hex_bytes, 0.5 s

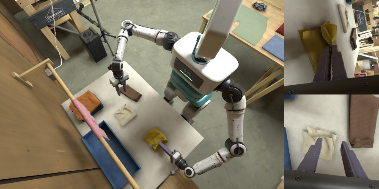R -192 991 484, -2 97 -24, 77 17 62, 44. L 88 1105 118, -64 35 68, -13 -93 35, 4. Base. Camera 1152, -3 91 42, 100 4 0

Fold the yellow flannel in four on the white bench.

800800800800800800A7D8067EA7E17F280F7FCFC1800800800
